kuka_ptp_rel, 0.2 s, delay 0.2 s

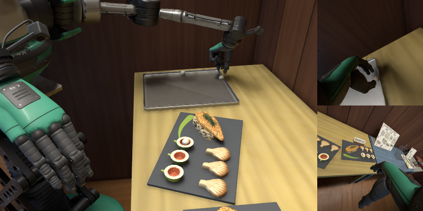R joints 84 63 -65 128 62 -87 61, 466 -183 226, 0 0 -100, 100 0 0, 96, tips 15 -12 123, 21 106 124, 4 106 125, -13 107 122, -28 104 102. L joints 79 59 -80 45 57 -101 123, 448 648 58, 0 0 -100, 75 -67 0, 24, tips 15 -28 124, 24 -66 125, 6 -66 125, -10 -40 66, -21 -39 59. Torso joints 258. Base. Camera 773 -359 504, -47 72 -51, 85 52 -4

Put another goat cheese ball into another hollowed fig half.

L: PTP_REL {A1 -1.34, A2 -0.01, A3 0.10, A4 0.32, A5 0.23, A6 1.13, A7 0.43}
L: GRIP(23.6)
